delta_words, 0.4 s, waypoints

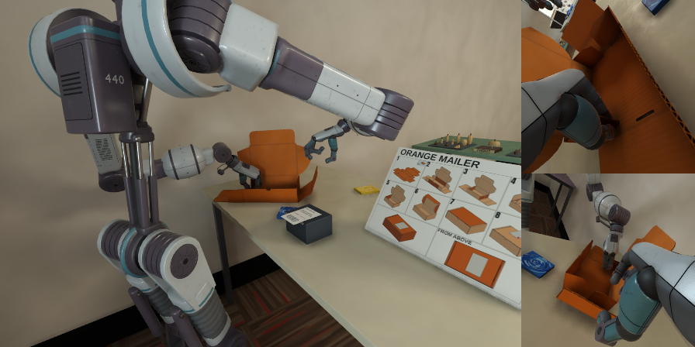R 233 311 1147, -23 97 5, -95 -24 19, 35, tips 23 20 139, 23 96 140, 8 55 93. L -81 458 1235, 2 93 37, -100 0 4, 0, tips 20 -46 152, 26 -63 152, 6 -63 154. Base. Camera 481, -3 29 96, 100 9 0

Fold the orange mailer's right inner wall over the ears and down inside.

R right 24 down 2 near 2 tipnear 1 tipright 1 close 1t500500500i500500500m500500500 L left 3 down 18 away 1 tipleft 1 open 1t505472488i503515493m501510495 B500500500
